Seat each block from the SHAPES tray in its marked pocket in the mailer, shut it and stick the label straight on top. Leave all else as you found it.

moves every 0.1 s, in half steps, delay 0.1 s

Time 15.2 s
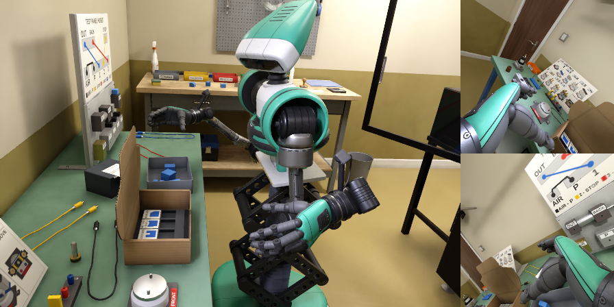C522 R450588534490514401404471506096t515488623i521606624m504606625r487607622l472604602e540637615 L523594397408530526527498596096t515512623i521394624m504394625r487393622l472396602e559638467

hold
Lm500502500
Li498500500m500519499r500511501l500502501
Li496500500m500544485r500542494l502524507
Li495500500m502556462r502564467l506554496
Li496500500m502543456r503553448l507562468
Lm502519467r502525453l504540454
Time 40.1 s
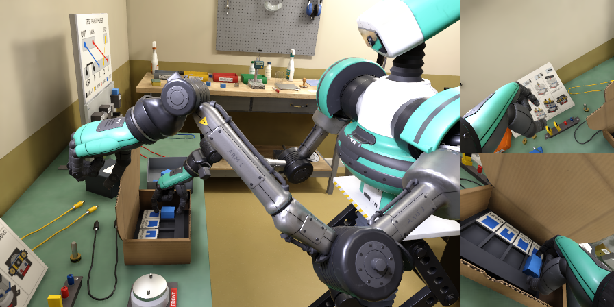C522 R463631462493600499401493490034t516513624i515581625m506543569r490541560l478540555e560610507 L448562375473595518596526509017t515475624i515431625m506456574r490460566l479461560e548575347

Rt499494500m500501505r500500504l501499505
Rl501500506
Rr500500502l500500506
Rt499500500
R501494504500498500500r500499501l500500503
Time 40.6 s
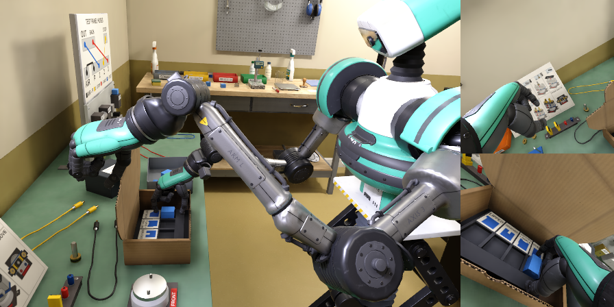C522 R463631462492600499401492490040t515508624i515581625m506544574r490541565l479539563e560610507 L448561375473595518596526509017t515475624i515431625m506456574r490460566l479461560e548575347

R501474504500498502500t500502501r500499501l500501501
R500452512499492508500t501503500l500500498
R499440524500482514500t501504500l500500496
R501440536501476520500t500503500
R498444545503472522500
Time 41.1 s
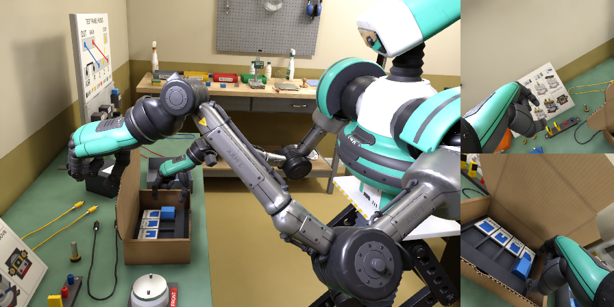C522 R463621466485599499403485481036t515511624i515581625m506544574r490540566l478539561e560609511 L447562374473595518596526509017t515475624i515431625m506456574r490460566l479461560e548575347

R496450557505470522500
R493452570506468517500
R491462582510466511500
R487474595513466504500
R484492601514466500500
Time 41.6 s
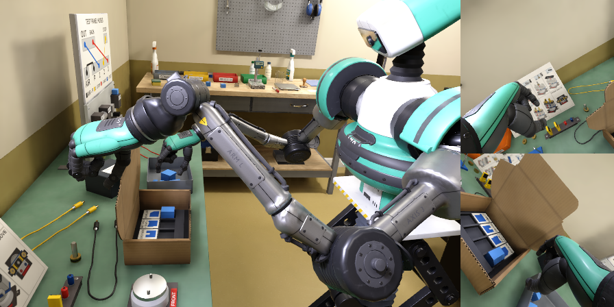C522 R460608487470595499418474449035t515512624i515581625m506544574r490540566l478539560e564599534 L448562375473595518596526509017t515475624i515431625m506456574r490460566l479461560e548575347

R482510601514466496500
R479524598511466492500e487460536
R479532594511466488500e476468519
R480540588511466488500e469474508
R481544581509468491500
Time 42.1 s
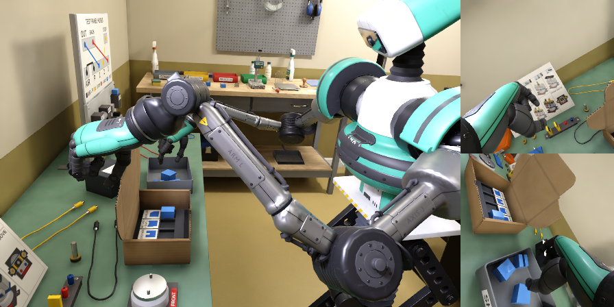C522 R455615514477597501437486423035t515512624i515581625m506544574r490540566l478539560e560588543 L448562375473595518596526509017t515475624i515431625m506456574r490460566l479461560e548575347

R485544565507476493500
R491540540505484495500
R495528519504492497500
R499512506
R500502502502500500500
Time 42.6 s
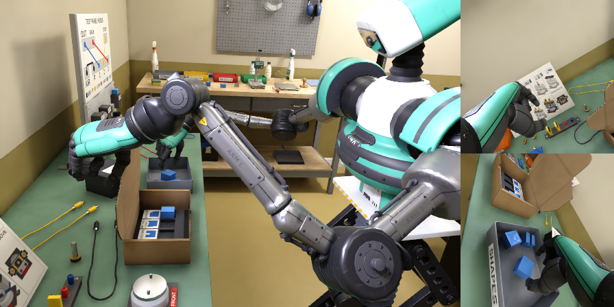C522 R453624524481598501448491415035t515512624i515581625m506544574r490540566l478539560e554586542 L447562375473595518596526509017t515475624i515431625m506456574r490460566l479461560e548575347

hold
hold
R502516498500498500500
R501530496
R502536498
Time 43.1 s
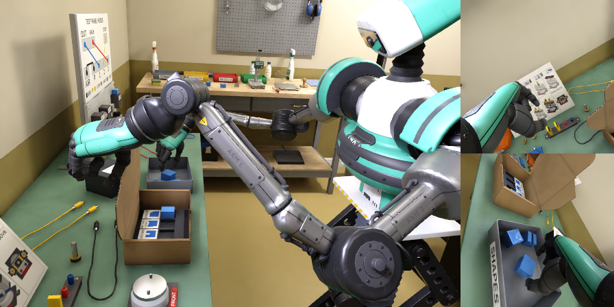C522 R453627524481598502449491415035t515512624i515581625m506544574r490540566l478539560e554587541 L448562375473595518596526509017t515475624i515431625m506456574r490460566l479461560e548575347

R502532498
R502520500
R500506500
hold
hold
Rt500502500i500497500
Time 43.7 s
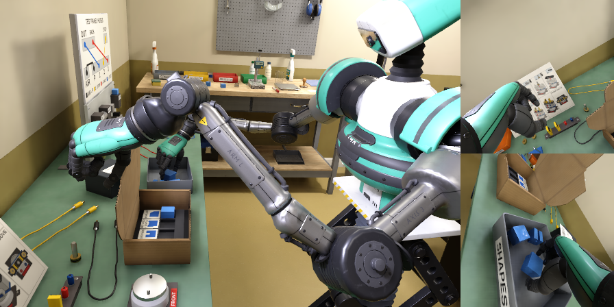C522 R453632523481598502449491415035t515512624i515581625m506544574r490540566l478539560e554589540 L448562375473595518596526509017t515475624i515431625m506456574r490460566l479461560e548575347

Rt500508500i500492500
Rt500511500i500488500
Rt500511500i500490500
Rt500504499i500496499l501500499
Rt501510498i501489498m500500497r500500498l501500497
Rt501518495i502481495r500500497
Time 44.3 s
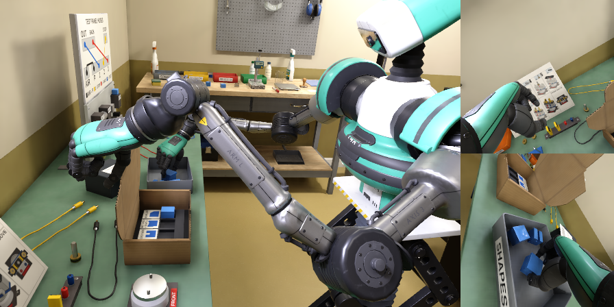C522 R453632523481598502449491415022t515521624i515572625m506544574r490540566l479539560e555589540 L448562375473595518596526509017t515475624i515431625m506456574r490460566l479461560e548575347

Rt502520495i503480495m500500497
R500496500t502522494i503479494m500500497r500500497l501500497
R502480498t502521495m500500497r500500497
R503460492m500500497
R506448471496508503500m500500497r500500497l500500498
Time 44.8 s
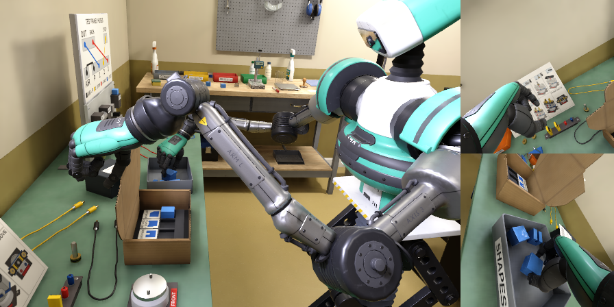C522 R453630523481598502449491415019t515523624i516570625m506544569r490540562l479539556e555588540 L447562375473595518596526509017t515475624i515431625m506456574r490460566l479461560e548575347

R511444448495516505500
R514450427493522507500m500500497r500501497l500501498
R516458413491524507500
R519466404489526508500m500500497r500501498l500501498
R519470403487528508500
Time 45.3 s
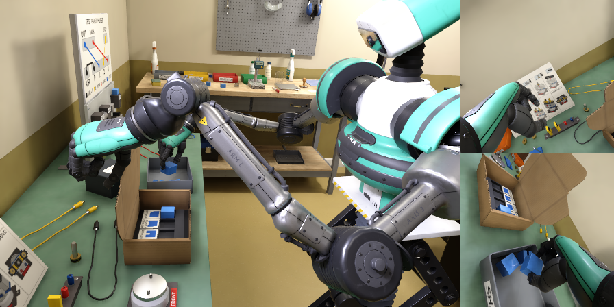C522 R456617508476597500437485424019t515522624i516570625m506544565r490541558l479540553e560590542 L448562375473595518596526509017t515475624i515431625m506456574r490460566l479461560e548575347

R519474403487528508500
R519476403489528508500m500501499r500501499l500501499e506540457
R517480401488528504500e500544441
R516486399486530502500
R516492399490530499500r499502499l500501500
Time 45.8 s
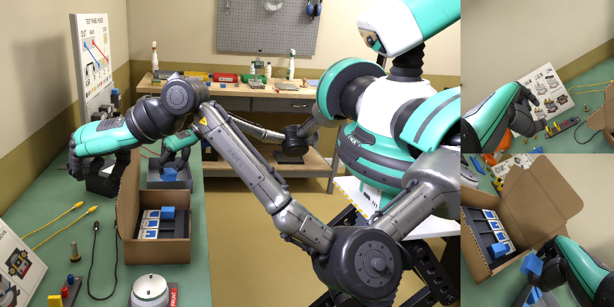C522 R460610478470595496419473448020t515522624i516570625m506545563r490542556l478541551e562602529 L448561375473595518596526509017t515475624i515431625m506456574r490460566l479461560e548574347

R516500399493530495500
R512504399499530492500
R512512397507528489500
R514516397510526486500
R514518399512526484500e446486419
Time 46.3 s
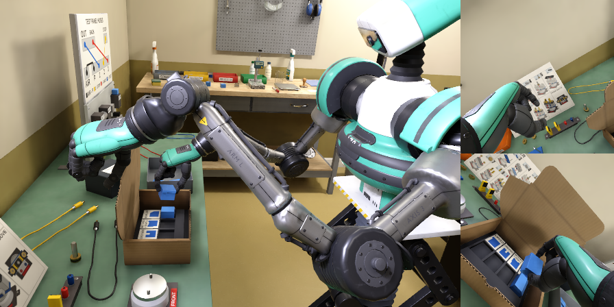C522 R464612450477597503406478472020t515522624i516570625m506545563r490543556l478542551e554608503 L448562375473595518596526509017t515475624i515431625m506456574r490460566l479461560e548575347

R513522407514524486500e437470442
R509528422513520488500e443466453
R505532449509512491500e462474473
R505532475503506495500e477484495
R503520494e491494505
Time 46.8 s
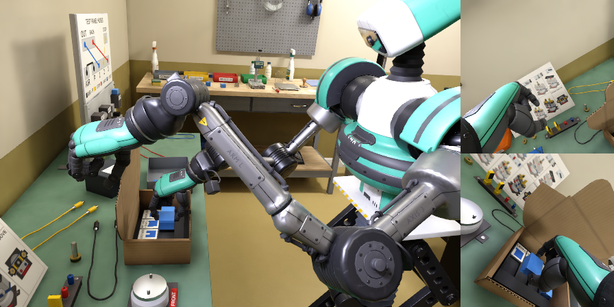C522 R467619431489598517401491488020t515522624i516570625m506545563r490543556l478542551e542601493 L447562374473595518596526509017t515475624i515431625m506456574r490460566l479461560e548575347

R500506500500500500500
hold
Rt503521494
R502502498
R500508488500502498500
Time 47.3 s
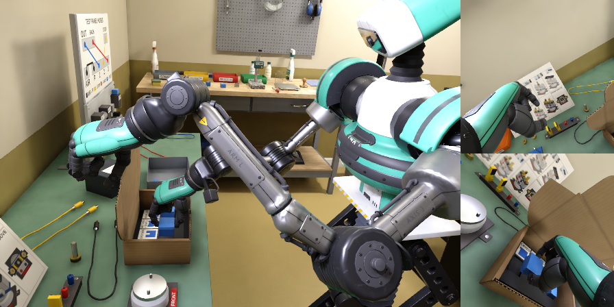C522 R467621430489598517401491489020t515522624i516570625m506545563r489543556l478542551e542601494 L448562375473595518596526509017t515475624i515431625m506456574r490460566l479461560e548575347

R497518478500504498500
R498526482500504500500
R499532492
R500522500
R500506502
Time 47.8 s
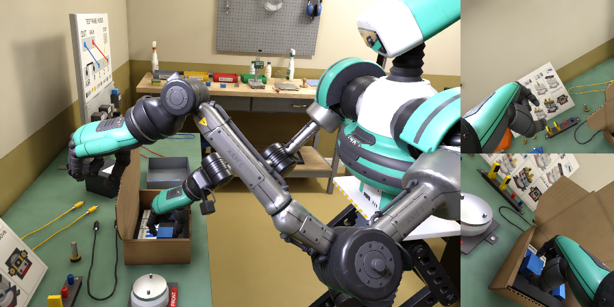C522 R467627427491598517401492491020t516523624i516570625m506545563r489543556l478542551e542601490 L447562374473595518596526509017t515475624i515431625m506456574r490460566l479461560e548575347

hold
hold
R500500500
R500502498
R500506498
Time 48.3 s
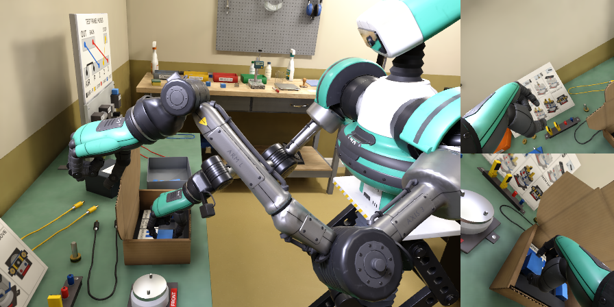C522 R467628427491598517401492491020t516523624i516570625m506545563r489543556l478542551e543601490 L448562375473595518596526509017t515475624i515431625m506456574r490460566l479461560e548575347

R500508500498500500500
R502508500
R502508500
R502512500
R500514500
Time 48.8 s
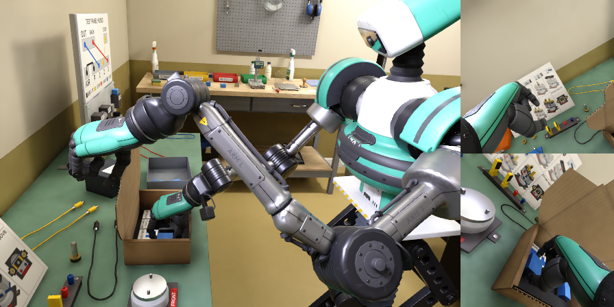C522 R467630427490598516401492491020t516523624i516570625m506545563r489543556l478542551e543602491 L448561375473595518596526509017t515475624i515431625m506456574r490460566l479461560e548575347

R500512500
R500504500
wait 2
R500504500t501516497i501484496
Rt500505499i500495499
Rt500499500i500501500
Rt501499500i501501500
Rt501498500i501502500
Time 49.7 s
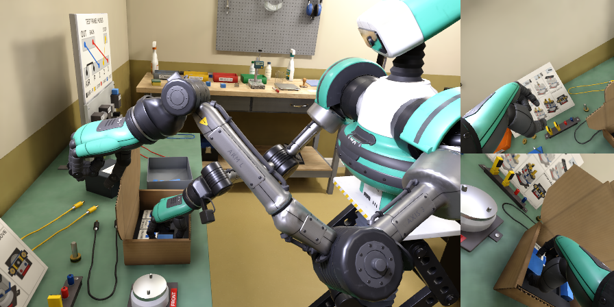C522 R467632427490598516401492491022t515521624i516572625m506545563r489543556l478542551e544602491 L448562375473595518596526509017t515475624i515431625m506456574r490460566l479461560e548575347

Rt501497500
Rt501494500i500505500m500500502r500499501l500499501
Rt500493501i499505500m500499506r500499502l500500503
Rt500492501i499504500m500498507r500498506l500499504
Rm500499508r500499504l501498506
Rt500493501m500500506r500499506
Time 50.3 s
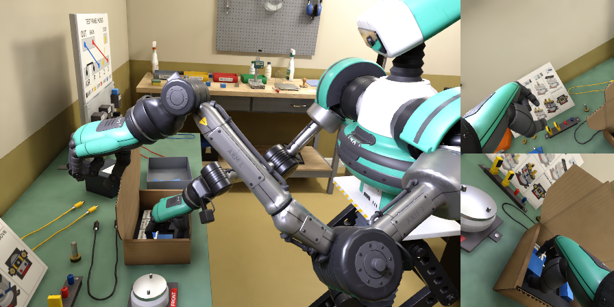C522 R467631427490598516401492491027t515518624i515578625m506543569r490541560l478541554e544602491 L448562375473595518596526509017t515475624i515431625m506456574r490460566l479461560e548575347

Rr500499505l501500502
R502500502l501500502
R503484508t501495500m500500501
R500466518497498505500r500500501e495496525
R498454545489492512500t500502500e499496567
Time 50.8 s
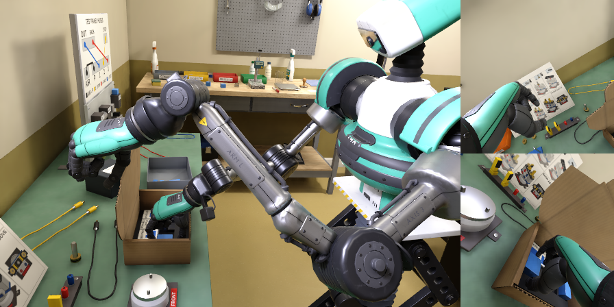C522 R467629428490598516401492491034t515512625i515578625m506544574r490540565l479539559e544602491 L447562375473595518596526509017t515475624i515431625m506456574r490460566l479461560e548575347

R498454571482486517500t500504500e518502600
R499458593480484517500e536502618
R498462603482482517500e545492623
R494466604488482516500e545478619
R492470602491482511500
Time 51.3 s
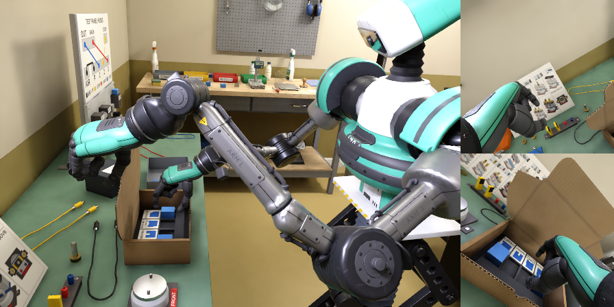C522 R466618449474597499405475480030t515515625i515578625m506544574r490540566l479539559e550601517 L448562375473595518596526509017t515475624i515431625m506456574r490460566l479461560e548575347

R490476602499482504500
R488482605506482499500
R488490605507482491500
R490498606508484483500
R490506606509486479500
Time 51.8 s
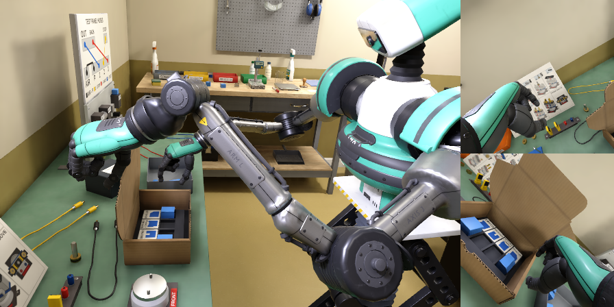C522 R463613480478597496410478463030t515515625i515578625m506544574r490540566l479539559e559584547 L448562375473595518596526509017t515475624i515431625m506456574r490460566l479461560e548575347

R492516602509486475500
R493522594506486473500
R495528581505488475500
R497534555502494484500
R500536528501498492500
